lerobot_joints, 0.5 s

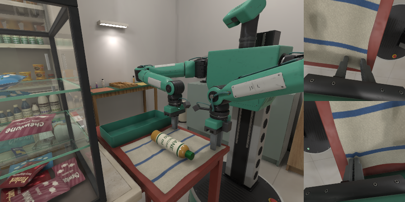R joints 86 44 -98 129 -100 83 -6, 417 -144 14, 0 1 -100, 100 4 0, 2. L joints 102 29 -115 127 87 -68 9, 408 81 14, 0 -1 -100, -100 -5 0, 30. Torso joints 526. Camera 909 358 347, -55 -79 -26, -81 58 -3
{"right_j1.pos": 85.7, "right_j2.pos": 43.5, "right_j3.pos": -98.4, "right_j4.pos": 129.3, "right_j5.pos": -99.9, "right_j6.pos": 82.7, "right_j7.pos": -5.7, "right_grip.pos": 2, "left_j1.pos": 102.0, "left_j2.pos": 28.6, "left_j3.pos": -115.4, "left_j4.pos": 126.6, "left_j5.pos": 87.0, "left_j6.pos": -67.6, "left_j7.pos": 9.0, "left_grip.pos": 27, "t1.pos": 525.6}

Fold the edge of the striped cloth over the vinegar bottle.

{"right_j1.pos": 85.6, "right_j2.pos": 43.5, "right_j3.pos": -98.5, "right_j4.pos": 129.2, "right_j5.pos": -100.1, "right_j6.pos": 82.6, "right_j7.pos": -5.8, "right_grip.pos": 0, "left_j1.pos": 101.8, "left_j2.pos": 28.7, "left_j3.pos": -115.6, "left_j4.pos": 126.1, "left_j5.pos": 86.9, "left_j6.pos": -67.5, "left_j7.pos": 8.5, "left_grip.pos": 13, "t1.pos": 525.1}
